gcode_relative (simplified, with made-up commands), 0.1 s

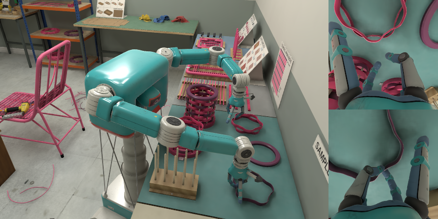R 619 -119 20, 4 2 -100, -91 -42 -4, 0, tips 0 -4 122, 86 0 117, 0 5 122, -86 0 117. L 489 277 106, 0 0 -100, 99 -12 0, 18, tips 0 16 123, 95 0 110, 0 -16 123, -93 0 111. Base. Camera 680 -919 880, -39 74 -54, 88 47 2

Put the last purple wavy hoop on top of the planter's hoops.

T1 G91 G1 X0.0 Y0.0 Z0.0 A0.0 B0.0 C0.0 S0.4
T2 G91 G1 X-0.8 Y20.2 Z-7.2 A0.1 B0.5 C1.5 S17.8
